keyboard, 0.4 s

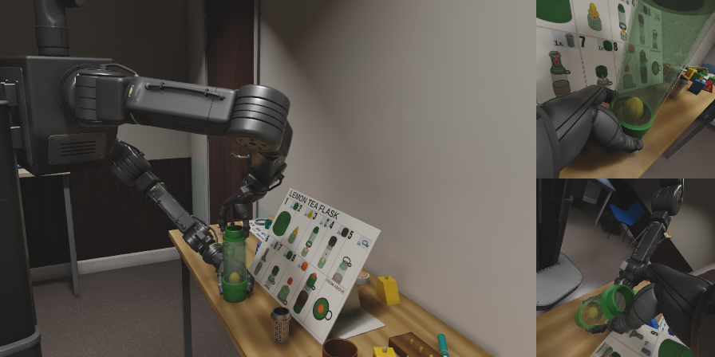R -78 395 1046, 1 100 -1, -77 1 63, 62, tips 12 2 105, 20 76 106, 6 77 106, -8 34 55, -18 33 50. L -79 563 1047, 11 58 -80, -99 0 -14, 56, tips 12 -5 105, 19 -73 105, 5 -74 105, -8 -36 47, -19 -36 43. Base. Camera 586, 0 24 97, 100 -2 0

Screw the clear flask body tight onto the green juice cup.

R> q42 L> x15
